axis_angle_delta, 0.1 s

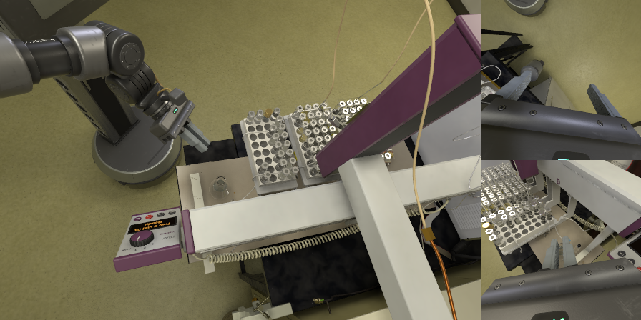R 635 -131 1197, 81 6 -59, 24 -94 23, 10. L 497 539 1287, 0 0 -100, 0 100 0, 110. Camera 794 -339 1769, -10 37 -92, 83 54 12

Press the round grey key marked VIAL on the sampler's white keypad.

right position: -1.6 -6.7 -0.1; rotation: -0.58 -0.08 -0.81 6.5; gripper: 0.0
left position: 0.0 -0.1 0.0; rotation: 0.93 -0.37 -0.06 0.1
